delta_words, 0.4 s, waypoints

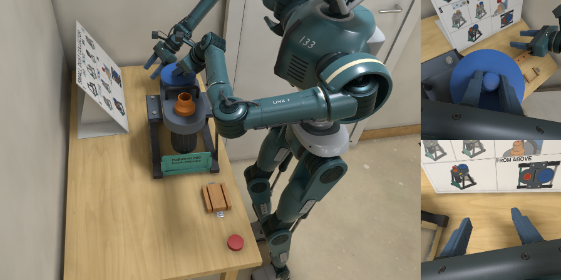R -186 957 1308, -62 72 -32, -46 0 89, 63. L -58 784 1090, -52 76 40, 54 -8 84, 26. Base. Camera 1084, 5 72 70, 100 -6 0

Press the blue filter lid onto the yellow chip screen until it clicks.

R right 0 L down 7 away 1 tipaway 0 close 25 B500500500
